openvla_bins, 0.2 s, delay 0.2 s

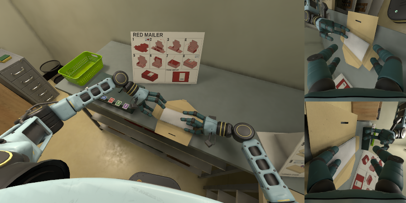R 165 99 589, -84 -11 54, -35 -65 -68, 77, tips 18 -46 132, 19 48 131, -19 48 131, -19 -46 131. L 21 33 603, 75 58 33, -63 46 62, 80, tips 19 48 131, 19 -48 131, -19 -47 131, -19 48 131. Base. Head 10 54. Camera 1395, 0 -58 -81

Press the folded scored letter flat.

128 128 128 128 128 128 188 128 128 128 128 128 128 128 128 128 128 127 128 119 130 137 138 140 134 122 128 123 128 128 132 128 128 132 128 128 124 128 128 128 128 128 128
